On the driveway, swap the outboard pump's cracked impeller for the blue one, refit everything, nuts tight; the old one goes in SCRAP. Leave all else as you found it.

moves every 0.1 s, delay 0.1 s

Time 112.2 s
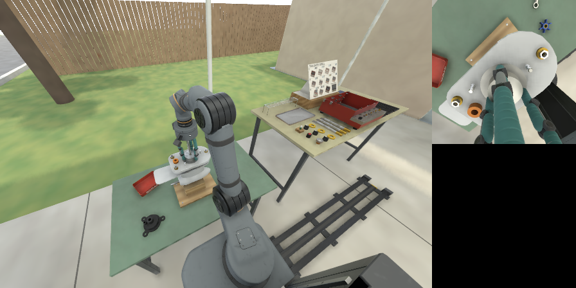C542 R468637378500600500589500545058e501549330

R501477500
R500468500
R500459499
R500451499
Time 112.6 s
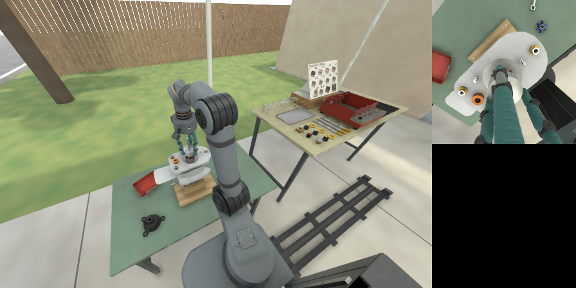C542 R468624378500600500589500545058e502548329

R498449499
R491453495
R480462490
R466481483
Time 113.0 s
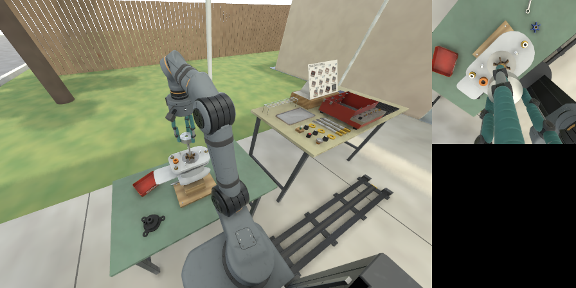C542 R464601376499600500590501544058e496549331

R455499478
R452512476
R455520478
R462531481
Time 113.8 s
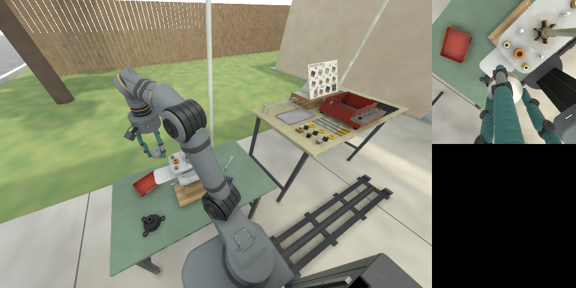C542 R434624361501600500589499545058e481552327

R494553497
R497548499
R500541500
R501530500
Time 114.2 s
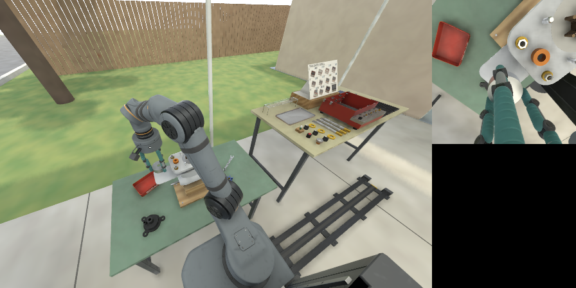C542 R432643360501600500589499545058e479554329

R501518500
R500511501
R500508500
R500505500
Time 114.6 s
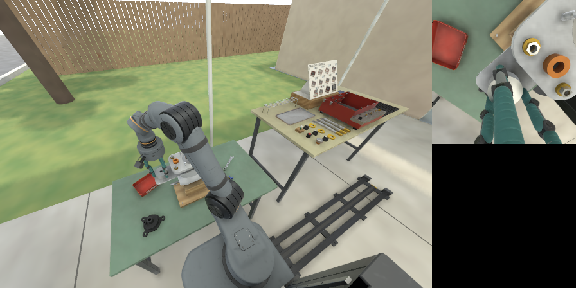C542 R432652360500600500589500545058e478555330

hold
hold
R500501500500500500516
hold
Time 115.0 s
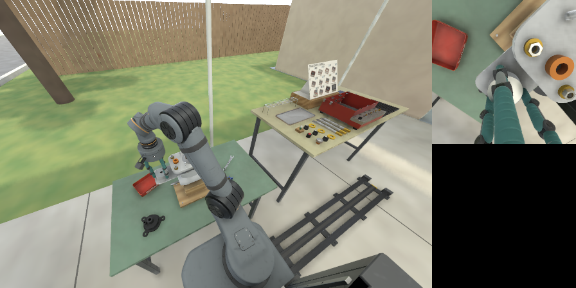C542 R432652360500600500589500545060e478555330

hold
hold
hold
hold
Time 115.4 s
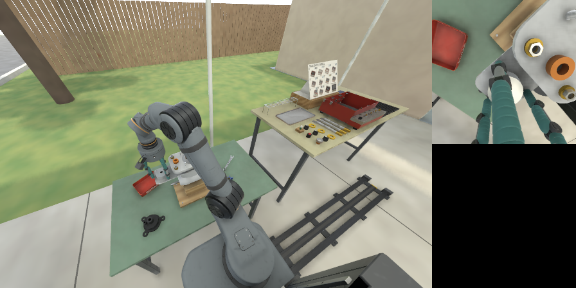C542 R432652360500600500589500545075e478555330

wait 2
R500494500
R500486500
R500473500
R501462501
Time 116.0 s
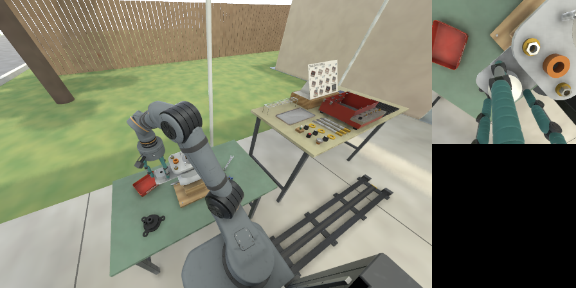C542 R432646360500600500589500545075e479554328

R507456504
R516457508
R530473515
R542491521
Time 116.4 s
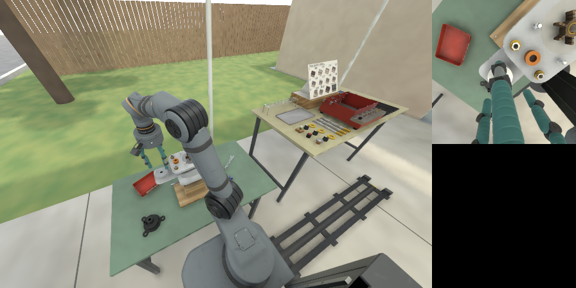C542 R437630363499600501589500545075e486551327

R548500524
R548502524
R544503522
R539504519500500499475
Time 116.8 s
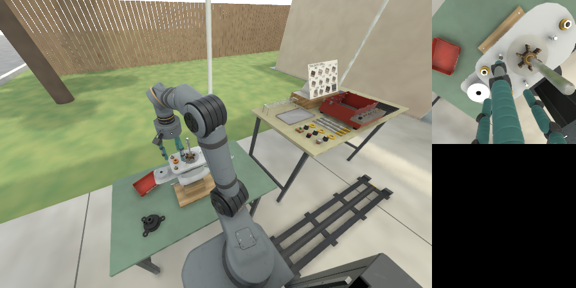C542 R457629373499600500589501545075e498549330

R528503514
R516501509
R507501504
hold
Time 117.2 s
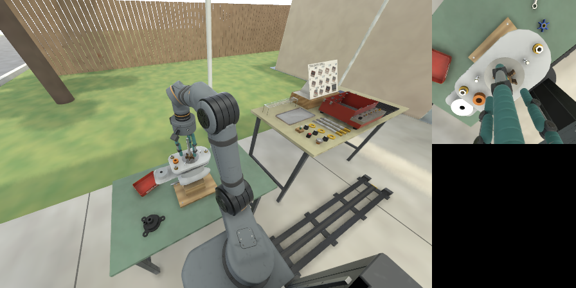C542 R468630378500600500589500545054e503549331

R500500500
hold
hold
R500501500500496500500
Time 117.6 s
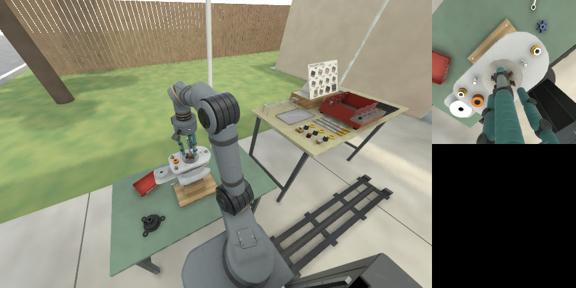C542 R468631378500600500589500545050e503549331

R500502500500492500500
R500503500500488500500
R500503500500485500500
R500503500500484500500
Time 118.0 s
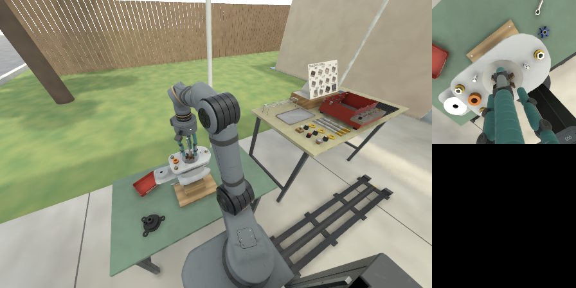C542 R468632378500600500578500562050e503549331

R500504500500483500500
R500504500500483500500
R500504500500484499500
R500506500500487499500
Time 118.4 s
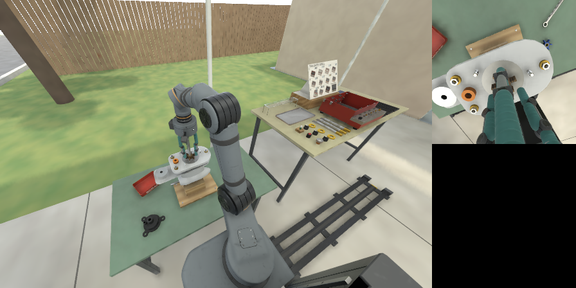C542 R468633378500600500563500578050e503549332

R500509500500490500500
R500510500
R500510500
R499506500
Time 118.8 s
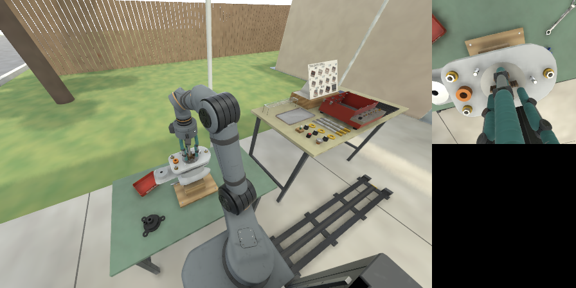C542 R468638378500600500556500583050e503550333

hold
hold
R500500500500500500460
R500500500500500500460
R500500500500500500460
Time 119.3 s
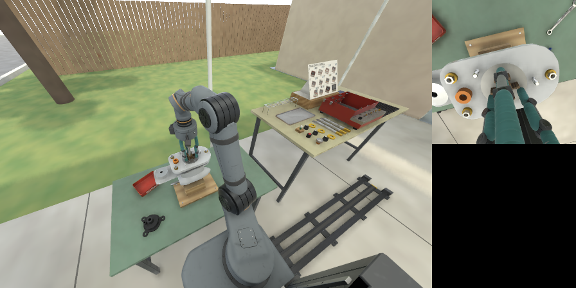C542 R468638378500600500556500583046e503550333

R500500500500500500460
R500500500500500500462
hold
hold
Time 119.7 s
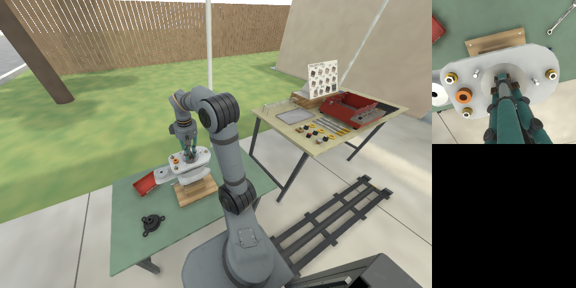C542 R468638378500600500556500583025e503550333

hold
hold
hold
hold
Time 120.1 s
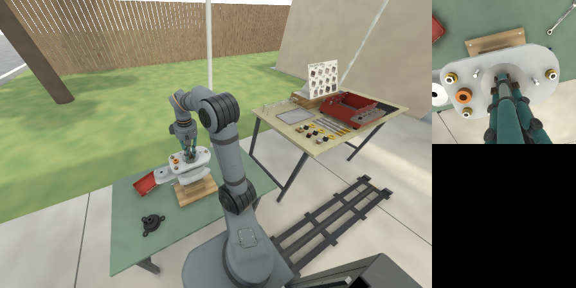C542 R468638378500600500556500583025e503550333

hold
R501494500
R501486500501501500500
R500473500502502501500
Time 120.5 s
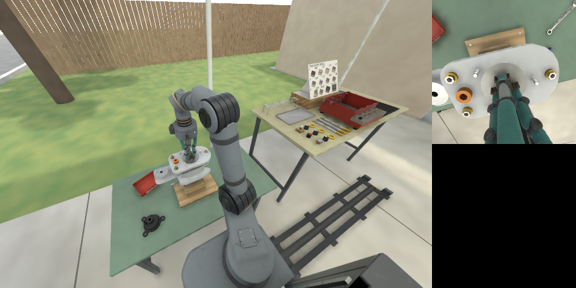C542 R468636378500600500556500583024e504549332

R500464500502503501500
R501462500502503501500
R501457500502503500500
R501456500502503500500
